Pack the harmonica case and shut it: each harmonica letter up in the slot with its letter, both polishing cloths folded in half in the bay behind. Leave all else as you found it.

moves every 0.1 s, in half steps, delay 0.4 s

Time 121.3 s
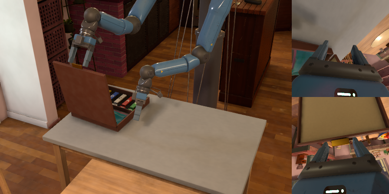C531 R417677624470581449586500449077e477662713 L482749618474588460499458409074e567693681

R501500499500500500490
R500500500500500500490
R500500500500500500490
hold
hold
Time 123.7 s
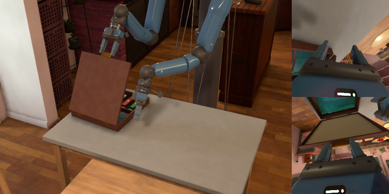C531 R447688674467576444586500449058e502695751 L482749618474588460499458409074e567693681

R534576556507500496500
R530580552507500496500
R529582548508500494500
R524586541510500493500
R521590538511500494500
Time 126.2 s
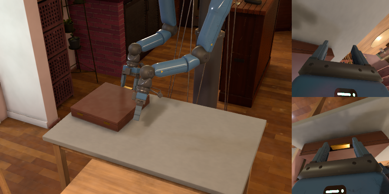C531 R468759710481593467586500450074e533697789 L482749618474588460499458409074e567693681

hold
R503490506
R509480514
R517464528
R523448539
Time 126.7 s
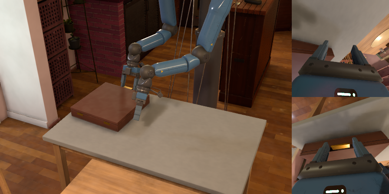C531 R468759710481593467586500450074e533697789 L482749618474588459499458409074e567693681

R524442544
R524446541
R519460530
R510474518
R503488508
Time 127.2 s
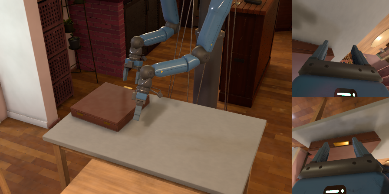C531 R472750717481593467586500450074e538695793 L482749618474588460499458409074e567693681

hold
hold
hold
hold
hold
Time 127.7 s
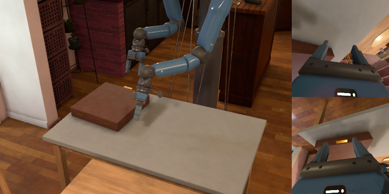C531 R476742723481593467586500450074e544692798 L482749618474588460499458409074e567693681

hold
hold
hold
hold
hold
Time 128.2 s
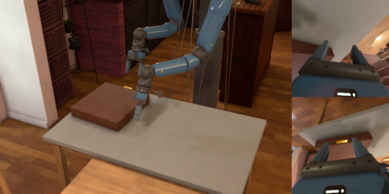C531 R476742723481593467586500450074e544692798 L482749618474588460499458409074e567693681

hold
hold
hold
hold
hold
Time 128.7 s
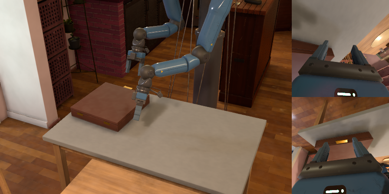C531 R476742723481593467586500450074e544692798 L482749618474588460499458409074e567693681

done
